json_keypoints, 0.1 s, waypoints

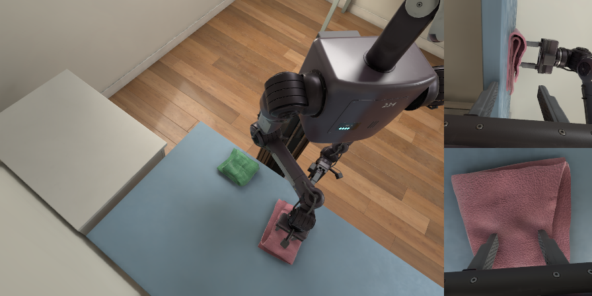R 313 -120 807, 0 0 -100, -65 -76 0, 59. L 137 34 807, 71 -71 0, 0 0 100, 59. Base. Camera 516 -513 1940, -47 15 -87, 15 98 9
{"right": {"points": [313.1, -120.6, 926.5, 338.8, -90.2, 806.6, 287.7, -150.6, 806.5]}, "left": {"points": [52.7, 118.7, 806.4, 137.2, 33.7, 846.0, 137.5, 33.8, 767.3]}, "base": [0.0, 0.0, 0.000]}

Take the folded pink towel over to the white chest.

{"right": {"points": [313.0, -121.1, 925.1, 338.0, -91.2, 805.1, 287.7, -150.8, 805.1]}, "left": {"points": [52.9, 118.3, 807.4, 137.9, 33.1, 845.7, 137.3, 33.5, 767.0]}}
